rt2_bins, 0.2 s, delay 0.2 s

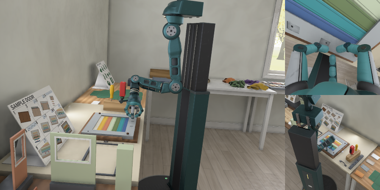R 286 -24 851, -1 2 -100, -36 -93 -1, 22, tips 0 -20 137, 17 10 137, -17 10 136. Base. Camera 731 1417 1379, -32 -92 -24, -95 31 7

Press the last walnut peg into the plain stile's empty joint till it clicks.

0 109 89 128 125 123 100 216 128 128 128 128 128 128 128 128 128 128 128 128
